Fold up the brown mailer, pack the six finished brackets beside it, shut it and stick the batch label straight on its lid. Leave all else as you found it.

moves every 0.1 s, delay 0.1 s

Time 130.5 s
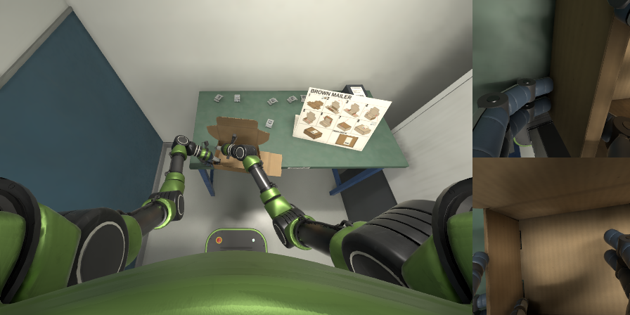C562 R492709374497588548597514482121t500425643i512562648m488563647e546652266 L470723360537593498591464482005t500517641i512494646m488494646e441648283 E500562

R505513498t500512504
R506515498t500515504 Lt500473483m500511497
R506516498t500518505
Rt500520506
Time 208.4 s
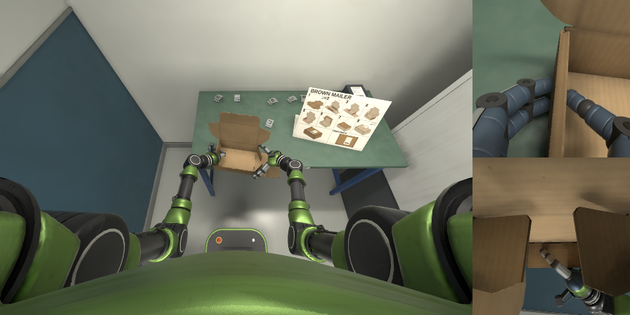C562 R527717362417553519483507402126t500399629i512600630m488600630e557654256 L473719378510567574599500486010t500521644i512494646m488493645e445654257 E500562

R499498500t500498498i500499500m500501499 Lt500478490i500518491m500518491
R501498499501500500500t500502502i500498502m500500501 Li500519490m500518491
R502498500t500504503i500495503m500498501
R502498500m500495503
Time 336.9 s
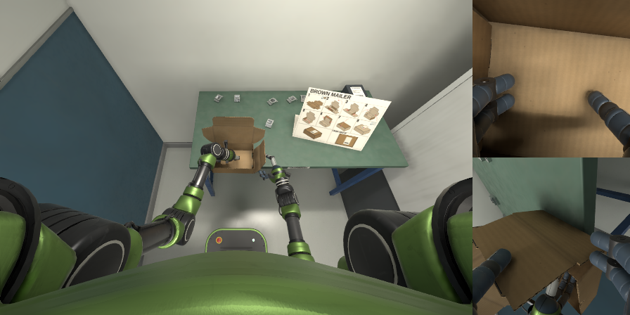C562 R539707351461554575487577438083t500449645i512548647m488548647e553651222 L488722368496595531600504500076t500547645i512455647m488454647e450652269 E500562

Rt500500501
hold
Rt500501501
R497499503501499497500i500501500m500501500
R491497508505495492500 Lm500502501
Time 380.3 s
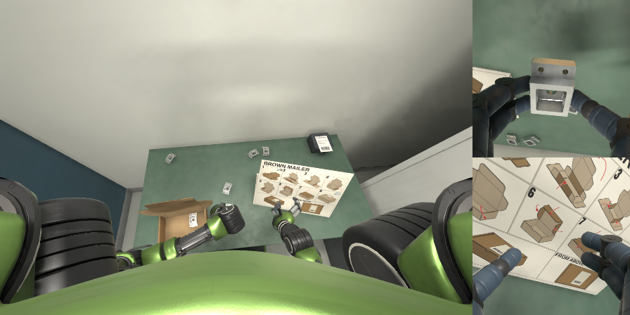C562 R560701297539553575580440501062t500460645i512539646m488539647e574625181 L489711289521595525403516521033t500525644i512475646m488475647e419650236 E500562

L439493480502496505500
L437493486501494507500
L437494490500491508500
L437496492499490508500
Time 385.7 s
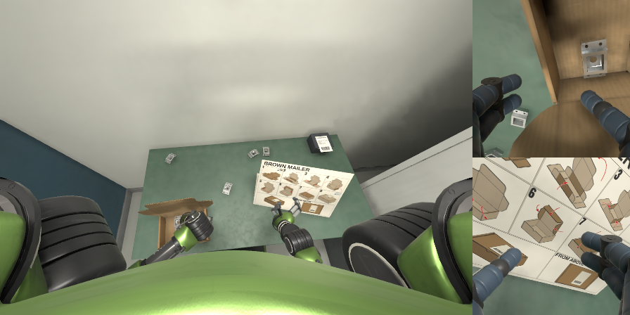C562 R560701297539553575580440501062t500460645i512539646m488539647e575625181 L461714282514597518402510518062t500540645i512461647m488461647e405640217 E500562

L561495510501502493500
L559493517502501495500
L556491525503500497500
L548493534503501501500
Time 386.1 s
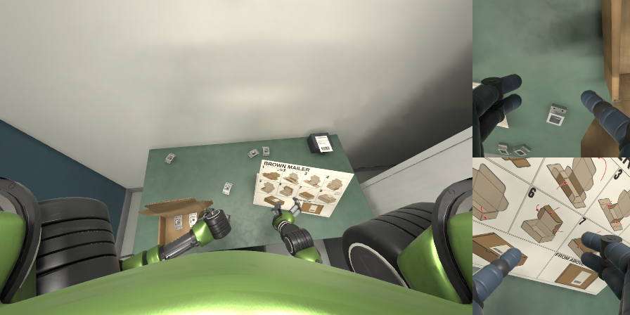C562 R560701297539553575580440501062t500460645i512539646m488539647e575625181 L482712285522596519404518521062t500540645i512461647m488461647e411647231 E500562

L537497545503502506500
L522504552501504511500
L505512555498506514500
L490519555496507515500
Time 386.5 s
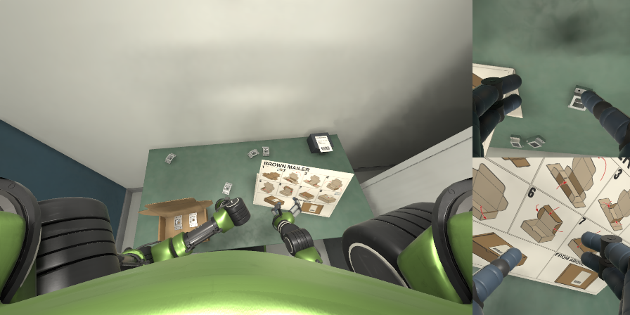C562 R560701297539553575580440501062t500460645i512539646m488539647e574625181 L496711299518596521404512524062t500540645i512461647m488461647e429653239 E500562

L480524553495506513500
L477524553497505509500
L480521554499503503500
L485515548502501499500
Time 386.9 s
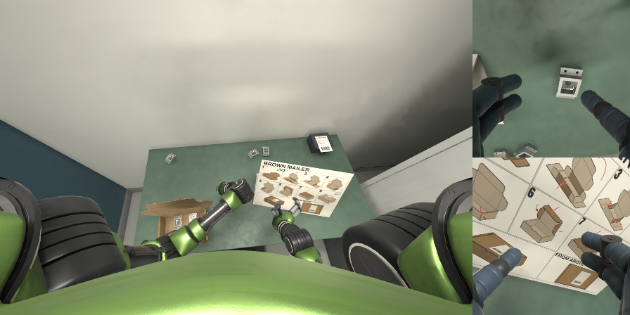C562 R560701297539553575580440501062t500460645i512539646m488539647e574625181 L491719319504599515405499531062t500540645i512461647m488461647e444655248 E500562

L491508531502500498500
L495503513
hold
hold
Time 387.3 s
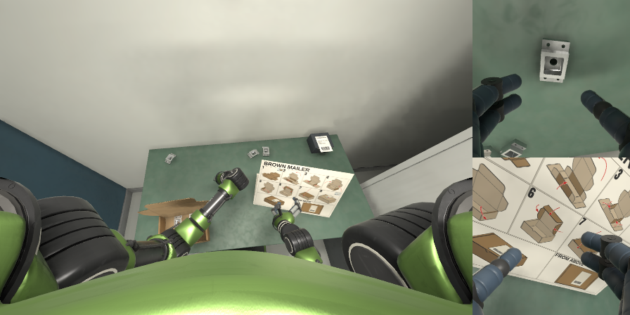C562 R560701297539553575580440501062t500460645i512539646m488539647e574625180 L488722329505599516405500531062t500540645i512461647m488461647e446655250 E500562

hold
L499513499
L499527499t500495499i500504499m500504499
L499536499t500497500i500503500m500503500
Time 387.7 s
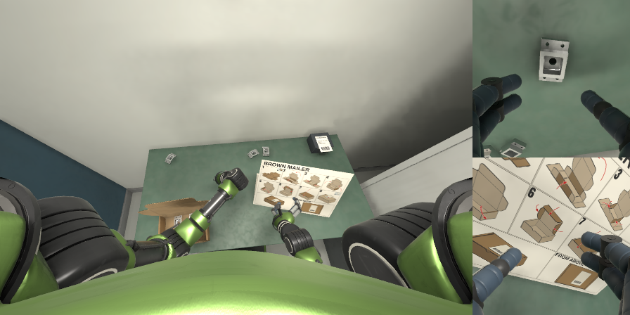C562 R560701297539553575580440501062t500460645i512539646m488539647e574625181 L488723330505598516405500531062t500540645i512461647m488461647e446655250 E500562

L499535499t500492499i500506499m500506499
L499531499500501500500t500498500i500503500m500503500
L499526499t500493499i500505499m500505499
L500520499t500500501i500500501m500500501
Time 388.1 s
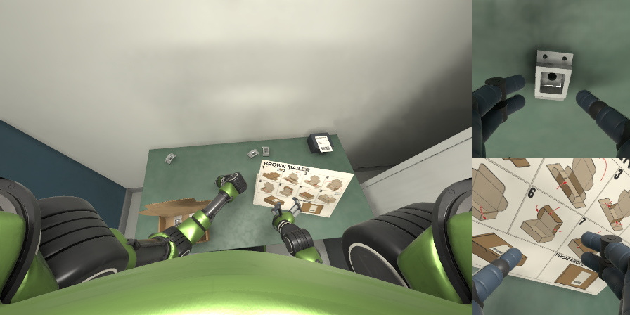C562 R560701297539553575580440501062t500460645i512539646m488539647e574625180 L488735329505599516405500532051t500534645i512466646m488466646e448655252 E500562

L500514499i500500501m500500501
L500508500
hold
L499501500
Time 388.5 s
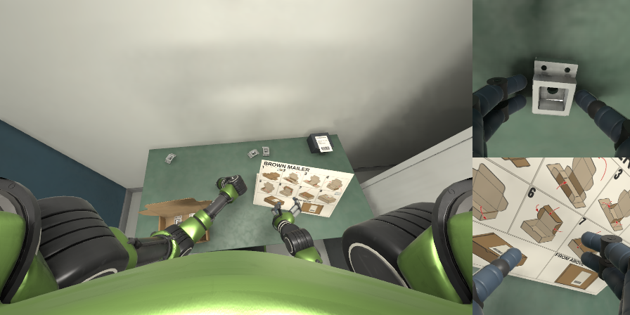C562 R560701297539553575580440501062t500460645i512539646m488539647e574625181 L488741329505599516405500532050t500534646i512467647m488467647e449655254 E500562

Lt500496500i500505500m500505500
Lt500495500i500506500
Lt500495500m500506500
Lt500494500i500506500m500506500
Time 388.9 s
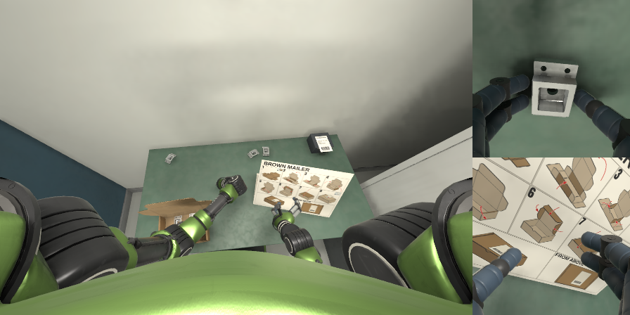C562 R560701297539553575580440501062t500460645i512539646m488539647e574625181 L488741329505599516405500532043t500531646i512470647m488470647e449655254 E500562

Lt500494500i500506500m500506500
Lt500494500i500506500m500506500
Lt500498499i500502499m500502499
Lt500487496i500510497m500511497
Lt500475490i500519493m500520493
Lt500467485i500526491m500526490
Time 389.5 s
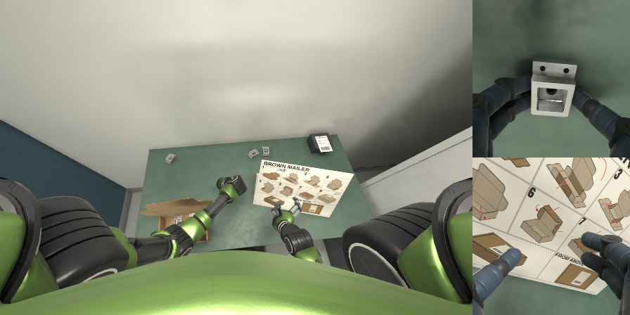C562 R560701297539553575580440501062t500460645i512539646m488539647e574625181 L488741329505599516405500532036t500527646i512474647m488474647e449655254 E500562

Lt500469485i500525491
Lt500470486m500526490
Li500526491
Lm500527490
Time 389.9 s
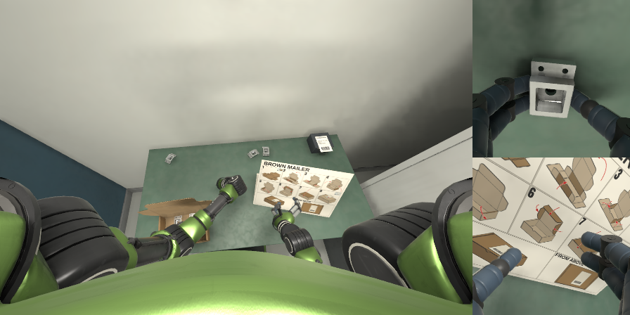C562 R560701297539553575580440501062t500460645i512539646m488539647e574625181 L488741329505599516405500532033t500525644i512474646m488474647e449655254 E500562

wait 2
L500493500
L500485500
L499473499
L500464496501500500500
L503460483502500504500
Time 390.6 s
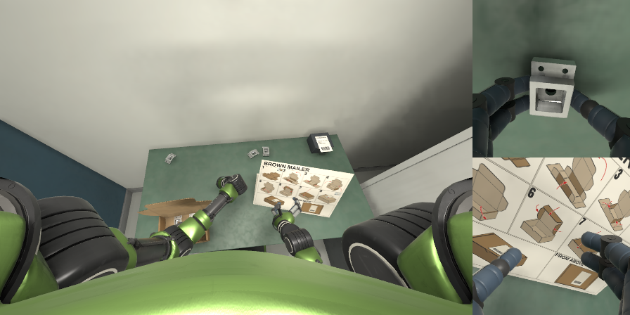C562 R560701297539553575580440501062t500460645i512539646m488539647e574625180 L488735329505599516405500532033t500525644i512474647m488474647e447655251 E500562

L507462468504499508500
L511467455505500508500
L514473448504502505500
L514479444502503500500
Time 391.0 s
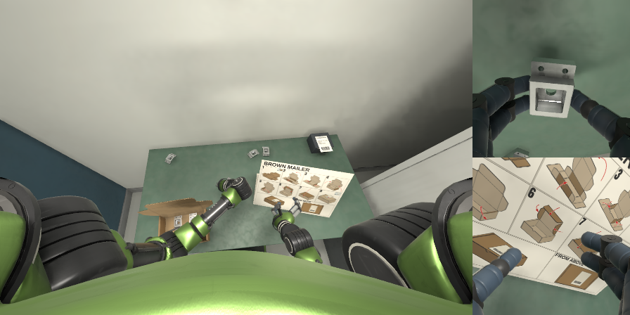C562 R560701297539553575580440501062t500460645i512539646m488539647e574625180 L490724321499598520405492531033t500525644i512474647m488474647e444655247 E500562

L511484442500504496500
L503488441498504493500
L494491441496503490500
L480493445495500489500
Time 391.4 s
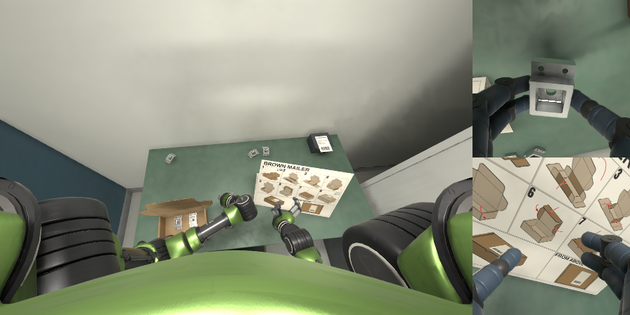C562 R560701297539553575580440501062t500460645i512539646m488539647e574625181 L494717302502597523407494535033t500525644i512474647m488474647e433654242 E500562

L468495451495496490500
L456496460496492493500
L449498468497489496500
L444498476498487499500
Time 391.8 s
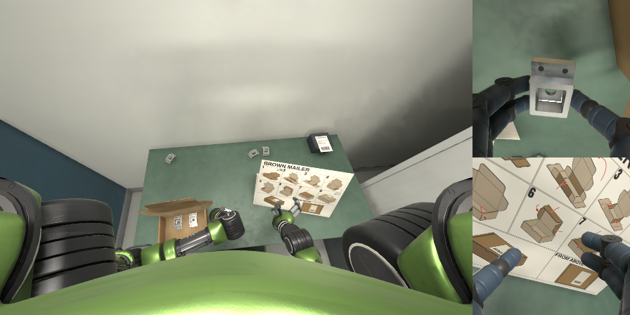C562 R560701297539553575580440501062t500460645i512539646m488539647e575625181 L485715284512598518406506533033t500525644i512474647m488474647e415649237 E500562

L442499482499485502500
L441499485500484504500
L441499487501484506500
L441499487501484506500
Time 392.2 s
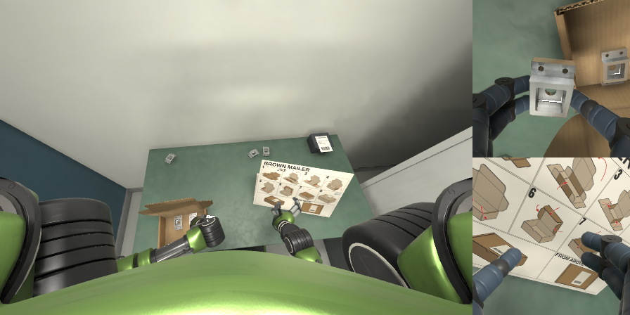C562 R560701297539553575580440501062t500460645i512539646m488539647e575625181 L465715277509598519401506516033t500525644i512474647m488474647e402642228 E500562

L442500487500484506500
L445503486499485505500
L449505485499486503500t500471487i500526490
L458505486499489502500
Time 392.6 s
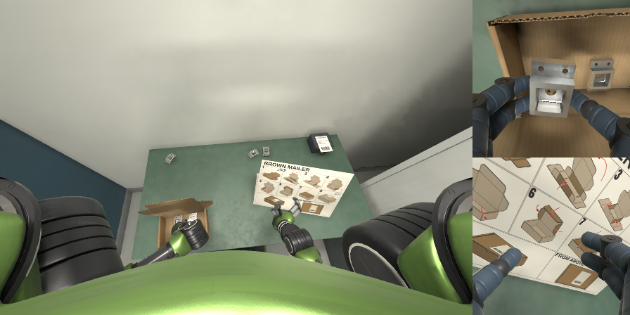C562 R560701297539553575580440501062t500460645i512539646m488539647e575625181 L443715273498598520400499496033t500525644i512474647m488474647e401633207 E500562

L468505489499493500500
L477504493
L481505495499498499500
L482505495500498499500
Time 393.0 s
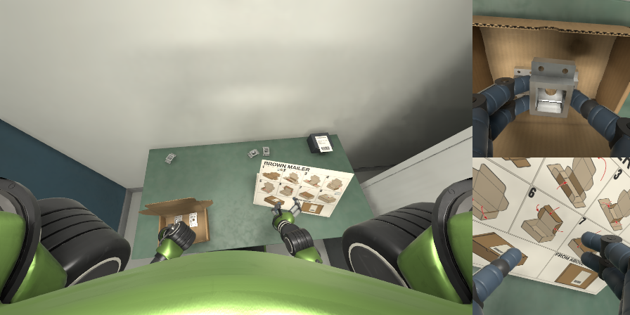C562 R560701298539553575580440501062t500460645i512539646m488539647e575625181 L432717270497598518401499487033t500525644i512474647m488474647e414629192 E500562

L482505495500498499500
L484503495
hold
hold
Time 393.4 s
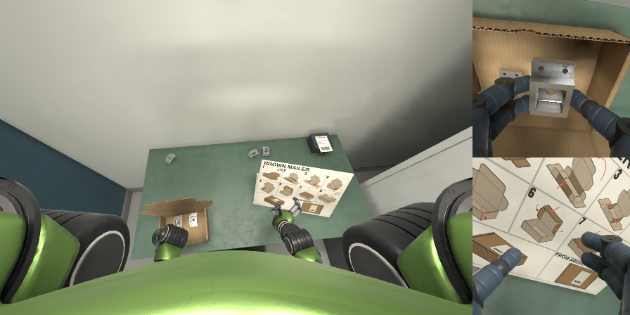C562 R560701297539553575580440501062t500460645i512539646m488539647e575625181 L426719268498598517401500486033t500525644i512474647m488474647e447627183 E500562

L498500500
hold
hold
L500515499
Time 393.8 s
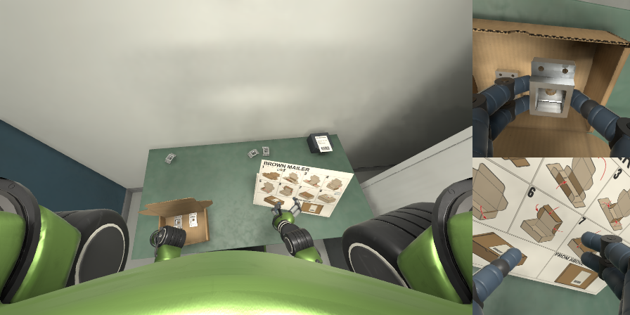C562 R560701297539553575580440501062t500460645i512539646m488539647e575625181 L425719267497598518401500486033t500525644i512474647m488474647e448627182 E500562

L502528498
L502537497
L501536498
L500533497
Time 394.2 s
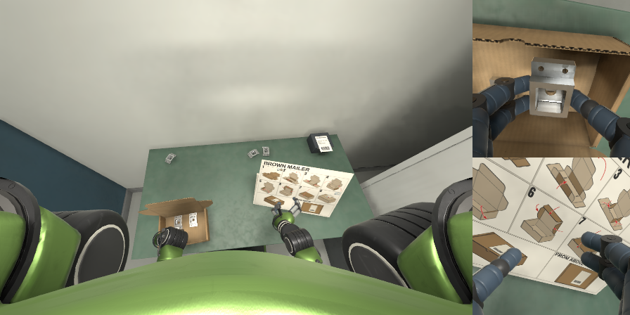C562 R560701297539553575580440501062t500460645i512539646m488539647e574625181 L425726267497598518401500485033t500525644i512474647m488474647e446629184 E500562

L500528497
L501521497
L501516498
L500512499t500472488m500527489
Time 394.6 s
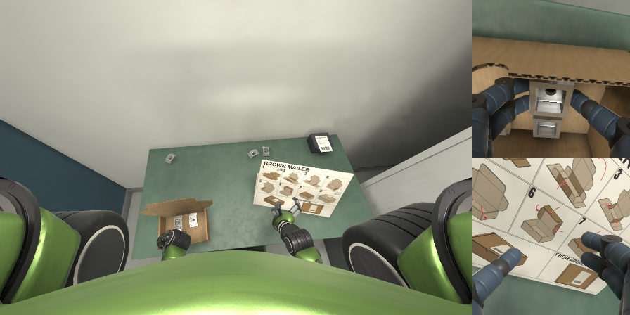C562 R560701297539553575580440501062t500460645i512539646m488539647e575625181 L426737265497598518401500485033t500525644i512474647m488474647e445632188 E500562

L500510501t500478492i500520493m500521492
L500507501t500492498i500507498m500507498
Lt500501500i500499500m500499500
Lt500502500i500498500m500498500
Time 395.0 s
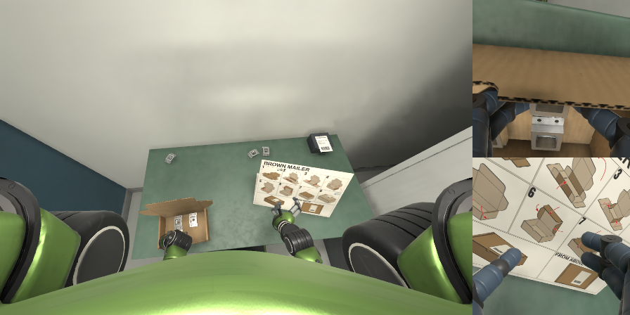C562 R560701297539553575580440501062t500460645i512539646m488539647e575625181 L426740265497598518401500485035t500526645i512474646m488474647e444634189 E500562

Lt500502499i500496500m500497500
Lt500503499i500495500m500496500
Lt500506500i500492501m500494500
Lt500506501i500492501
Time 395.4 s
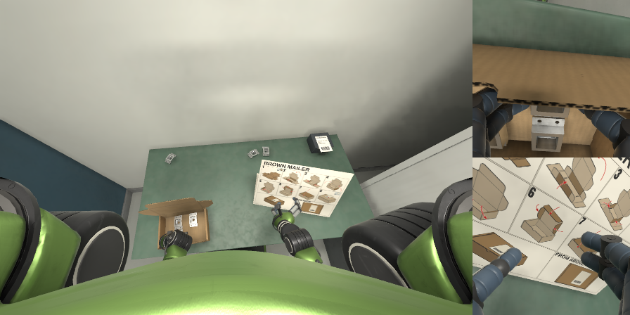C562 R560701297539553575580440501062t500460645i512539646m488539647e575625181 L426740265497598518401500485041t500530644i512472646m488470647e445634189 E500562

Lt500504501i500492501m500497500
Li500492501
Li500493501
hold
hold
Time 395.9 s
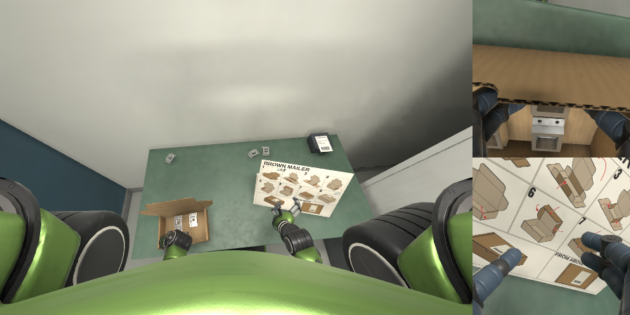C562 R560701297539553575580440501062t500460645i512539646m488539647e575625181 L426740265498598518401500486051t500534645i512466646m488467647e445634189 E500562

L499491501i500495501
L499481502t500501500i500494501m500499500
L499469504i500499500
L499462505t500502501i500502500m500498500
L499456505t500501500i500503499
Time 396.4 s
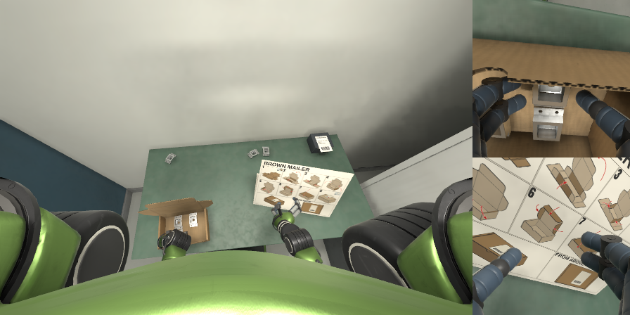C562 R560701297539553575580440501062t500460645i512539646m488539647e575625181 L426734266497598518401500486054t500535645i512462647m488466647e446631186 E500562

L501454507500500499500t500505500i500499500m500495500
L511464512501502497500
L522477518503504495500
L532487521504506493500
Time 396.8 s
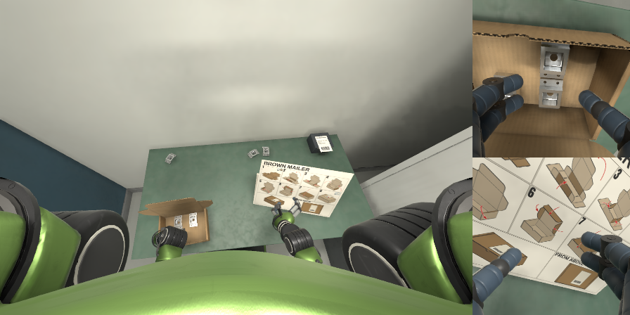C562 R560701298539553575580441501062t500460645i512539646m488539647e574625181 L427719269499598518401502486060t500539645i512462647m488462647e438628183 E500562

L539491522504507492500
L544491521503508491500
L551492520502510491500
L557492517501511491500
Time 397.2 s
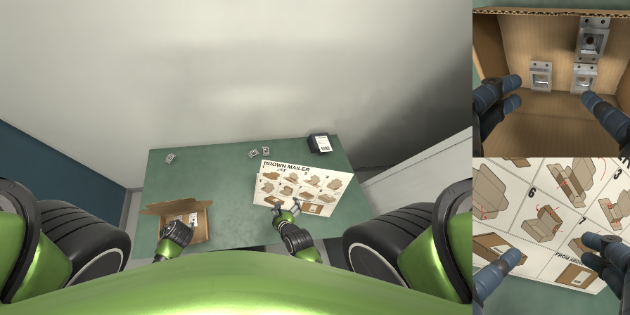C562 R560701298539553575580440501062t500460645i512539646m488539647e575625181 L439716275508597523401510494061t500540645i512462647m488461647e416630192 E500562

L562493515501512492500
L564494512500512493500
L564496511499512494500
L564497511499513494500
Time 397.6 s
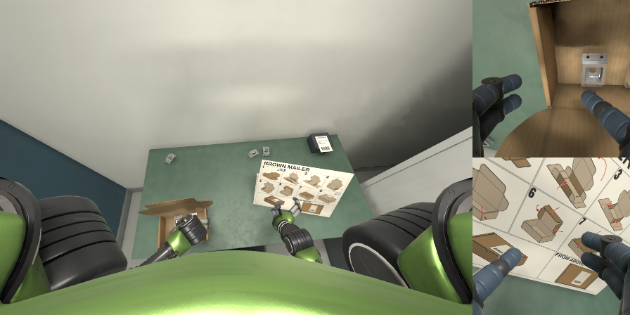C562 R560701297539553575580440501062t500460645i512539646m488539647e575625181 L459714280520595522402519507061t500540645i512462647m488461647e402636212 E500562

L563497512498514496500
L562498515498515498500
L559497523496516501500
L554497532495517505500
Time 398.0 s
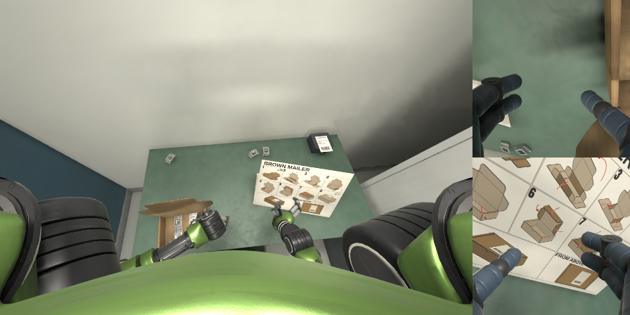C562 R560701297539553575580440501062t500460645i512539646m488539647e575625181 L484713284528595516406524524061t500540645i512462647m488461647e413647230 E500562

L539495543494517508500
L522494551493516511500
L501491556492514513500
L484489557491511513500
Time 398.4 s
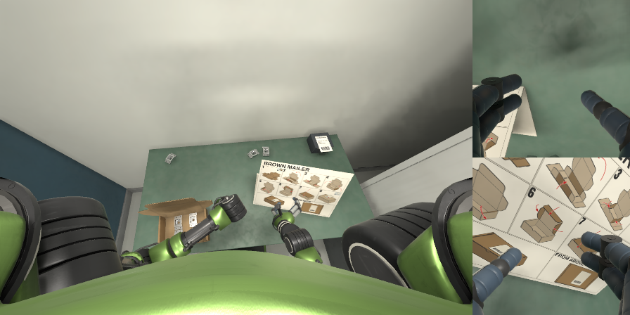C562 R560701297539553575580440501062t500460645i512539646m488539647e574625181 L496712296522597505410519539061t500540645i512462647m488461647e428653237 E500562

L471487554491508511500
L462487551492506508500
L457487547494504505500
L453489545496502504500
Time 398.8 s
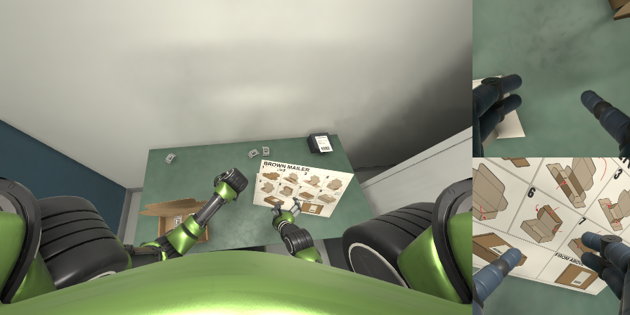C562 R560701297539553575580440501062t500460645i512539646m488539647e574625181 L489708314509599492413512548062t500540645i512462647m488461647e442655245 E500562

L452490543499501502500
L451491542
L450493540502499500500
L449495539504498499500
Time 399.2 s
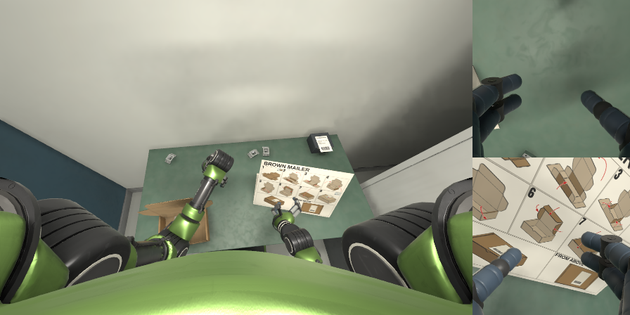C562 R560701297539553575580440501062t500460645i512539646m488539647e574625180 L471704332507599488414512549062t500540645i512462647m488461647e446655252 E500562

L448498538505497499500
L447500538506497499500
L447503536506497499500
L447505535506497499500
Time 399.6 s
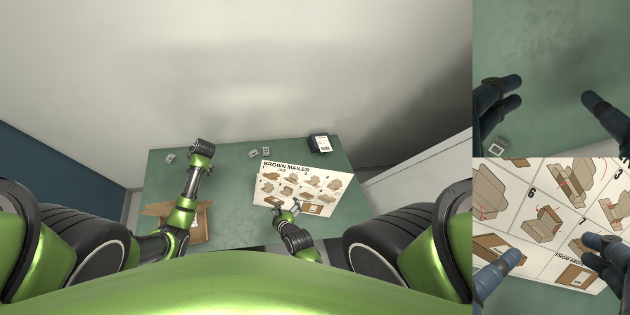C562 R560701297539553575580440501062t500460645i512539646m488539647e575625180 L456703344509599492413511547062t500540645i512462647m488461647e447654256 E500562

L446508533506496499500
L445510533506496500500
L445513531506496500500
L446515529506496500500
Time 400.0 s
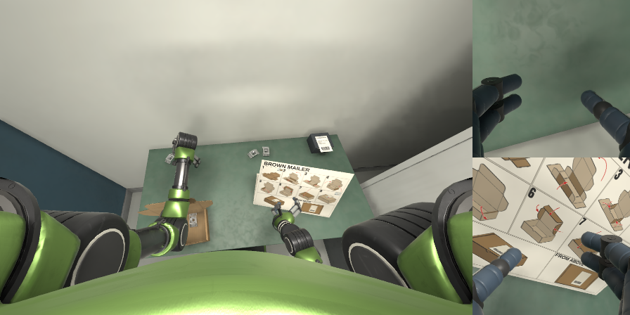C562 R560701297539553575580440501062t500460645i512539646m488539647e575625180 L438705356511599498411510544062t500540645i512462647m488461647e445654263 E500562

L446519527505497500500
L446521526505497500500
L447523525505498501500
L447525525506499502500
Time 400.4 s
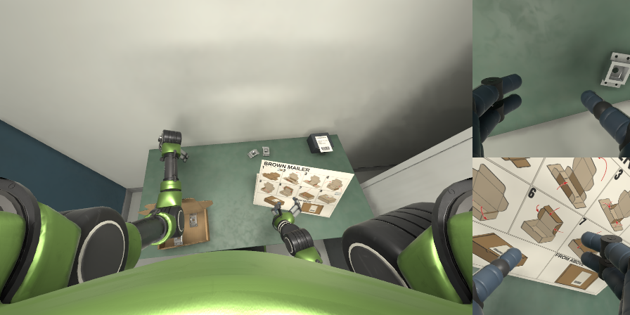C562 R560701297539553575580440501062t500460645i512539646m488539647e575625180 L419711367511599504410509542062t500540645i512462647m488461647e441652272 E500562

L449526527508500503500
L451525529510502503500
L464519523509502503500
L480511513
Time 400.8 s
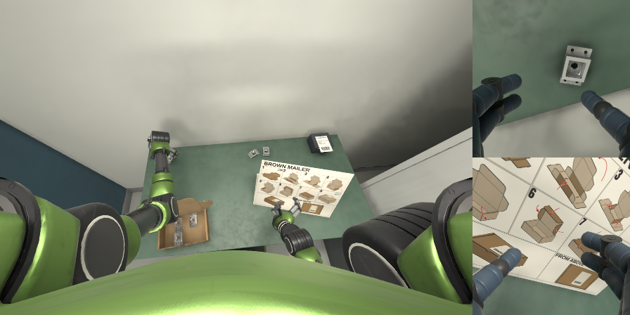C562 R560701297539553575580440501062t500460645i512539646m488539647e575625180 L401719377509599511409504542062t500540645i512461647m488461647e435648281 E500562

hold
hold
hold
hold
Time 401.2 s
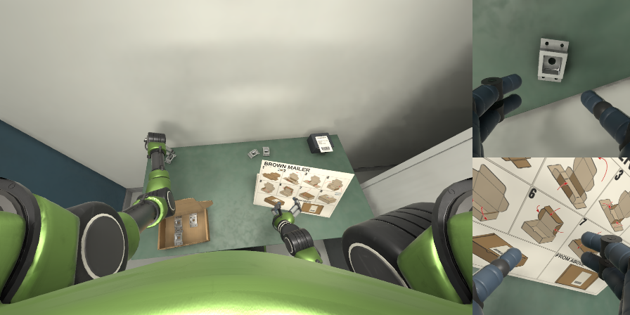C562 R560701297539553575580440501062t500460645i512539646m488539647e575625180 L396722381508598516410500543062t500540645i512462647m488461647e433647284 E500562

hold
L500513499500501500500t500498500i500501500m500501500
L499526499500502500500t500496500i500503500m500503500
L499535498500503500500t500497500
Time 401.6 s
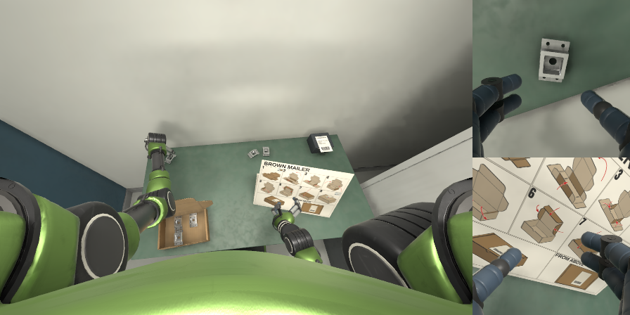C562 R560701297539553575580440501062t500460645i512539646m488539647e575625180 L396723381507598516410500544061t500540645i512462647m488461647e433647284 E500562

L499534499t500492499i500506499m500506499
L500530499t500498500i500503500m500503500
L501525499t500493499i500505499m500505499
L501519499t500500501i500501500m500500501
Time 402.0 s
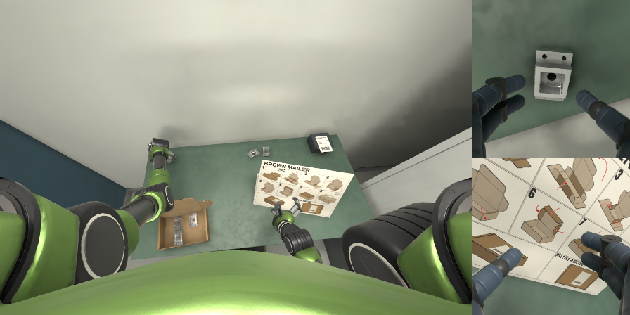C562 R560701297539553575580440501062t500460645i512539646m488539647e575625180 L396735380508599515411500546050t500534645i512466646m488466646e432644289 E500562

L501514498m500500501
L500507499
Lt500501500
L500500499m500501500
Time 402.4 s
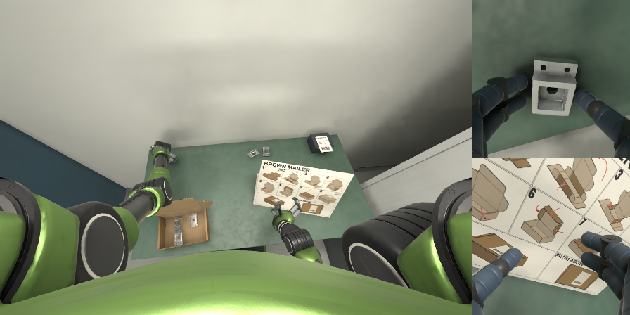C562 R560701297539553575580440501062t500460645i512539646m488539647e575625180 L396741380508598515411500546049t500533646i512468646m488466647e430642292 E500562

Lt500495499i500504500m500505499
Lt500495500i500505500m500506499
Lt500495500m500506500
Lt500496500i500505500m500505500
Lt500495500i500505500m500505500
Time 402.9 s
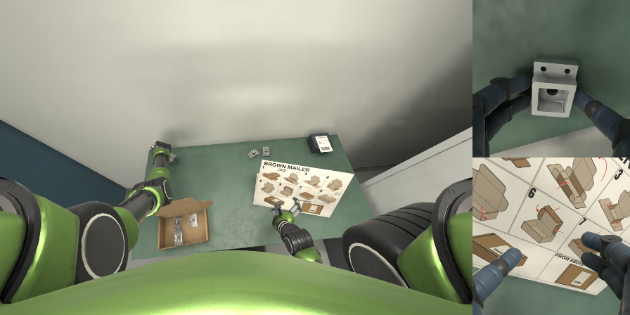C562 R560701297539553575580440501062t500460645i512539646m488539647e575625180 L396741380508598515411500546041t500529645i512471646m488472646e430642293 E500562

Lt500500501m500505500
Lt500501500i500505500m500500499
Lt500488496i500508498m500509497
Lt500475490i500516495m500517494
Lt500467485i500522492m500524492
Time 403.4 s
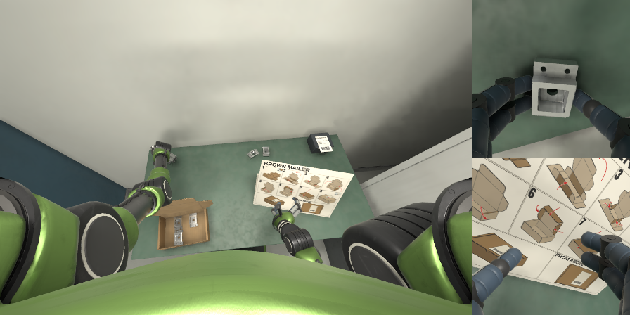C562 R560701297539553575580440501062t500460645i512539646m488539647e575625180 L396741380508598515411500546035t500527645i512475646m488475646e430642293 E500562

Li500523492
Lt500471487m500525491
Li500524491
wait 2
L500493500
L500485500
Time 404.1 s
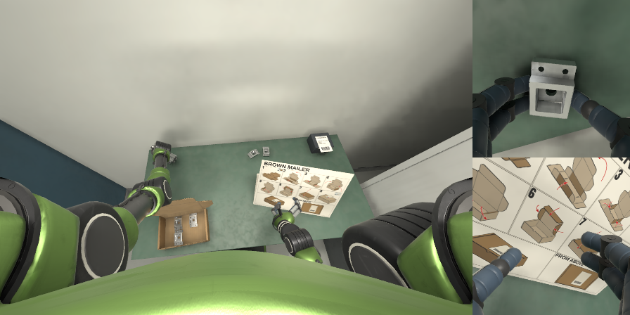C562 R560701297539553575580440501062t500460645i512539646m488539647e575625180 L396741380508598515411500546033t500525644i512474646m488474646e430642292 E500562

L500473500
L503464498500500499500
L517458497500499496500
L533457495500498493500
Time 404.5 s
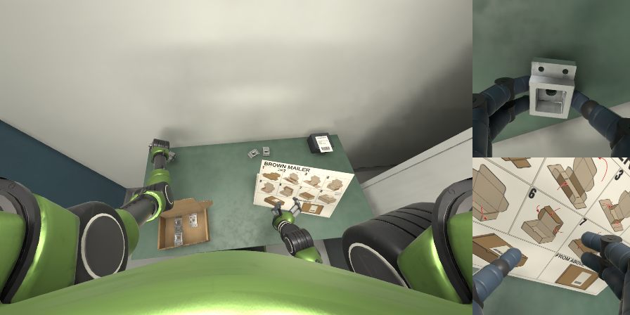C562 R560701297539553575580440501062t500460645i512539646m488539647e575625180 L396734380508598516411500546033t500525644i512474646m488474646e432645288 E500562

L545460489499498492500
L549463482498498492500
L549467473496498492500
L547470466495498493500
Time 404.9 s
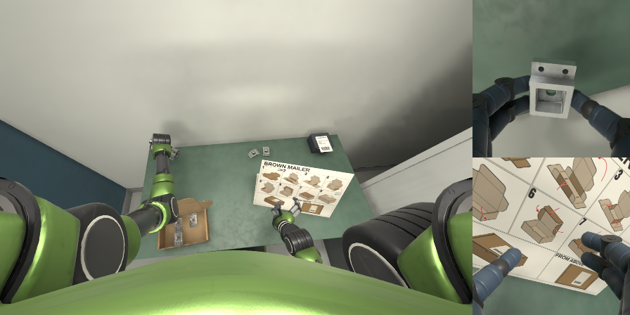C562 R560701297539553575580440501062t500460645i512539646m488539647e575625180 L411719376516598515410508543033t500525644i512474646m488474646e438650276 E500562

L544473460494498495500
L542477455493499497500
L541481452493499499500
L541484451493498500500
